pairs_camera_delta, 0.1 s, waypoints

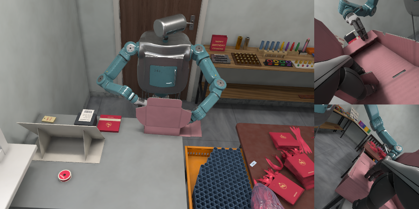R -68 57 1784, 16 77 61, 98 -4 -20, 65, tips 15 7 124, 21 87 125, 4 88 125. L 132 155 1759, -11 62 78, 99 8 7, 0, tips 20 -32 123, 20 -44 123, 4 -44 122. Base. Camera 2041, 5 -76 -64

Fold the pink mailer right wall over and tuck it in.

R: position x=+14 y=+35 z=-13 rotation rx=-0.2 ry=+2.2 rz=-0.1 grip=-6 thumb thumb_x=+0 thumb_y=+6 thumb_z=+0 index index_x=+1 index_y=-1 index_z=+0 middle middle_x=+0 middle_y=+0 middle_z=+1 | L: position x=+2 y=+10 z=+10 rotation rx=+0.2 ry=+0.1 rz=-0.1 thumb thumb_x=-3 thumb_y=-13 thumb_z=-4 index index_x=+0 index_y=+7 index_z=-3 middle middle_x=+0 middle_y=+1 middle_z=+0 | base forward=+0 left=+0 turn_left=+0.0
